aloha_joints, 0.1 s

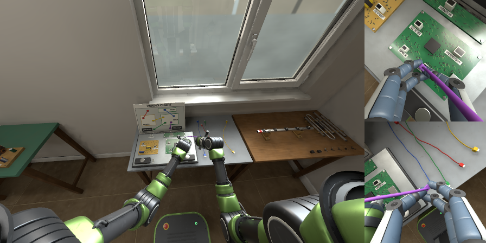R joints -4 -2 113 21 -72 116, 550 -188 909, 33 -23 -92, -51 -86 3, 0, tips 0 -5 143, 12 13 148, -12 -2 142. L joints -33 16 76 -10 -51 152, 595 -20 818, 30 35 -89, 60 -79 -11, 0, tips 0 2 140, 12 -14 148, -12 3 141. Torso joints 664. Base. Camera 112 -7 1668, 67 -5 -74, -7 -100 0
[-0.576, 0.274, 1.320, -0.170, -0.887, 2.659, 0.00, 0.000, 0.002, 0.140, 0.012, -0.014, 0.148, -0.012, 0.003, 0.141, -0.066, -0.032, 1.968, 0.364, -1.256, 2.028, 0.00, 0.000, -0.005, 0.143, 0.012, 0.013, 0.148, -0.012, -0.002, 0.142, 0.664, 0.000, 0.000, 0.000]

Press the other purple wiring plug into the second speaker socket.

[-0.592, 0.293, 1.288, -0.222, -0.895, 2.691, 0.00, 0.000, -0.018, 0.128, 0.012, 0.015, 0.134, -0.012, 0.014, 0.134, -0.066, -0.032, 1.968, 0.364, -1.256, 2.028, 0.00, 0.000, 0.022, 0.126, 0.012, -0.018, 0.132, -0.012, -0.014, 0.134, 0.664, 0.000, 0.000, 0.000]
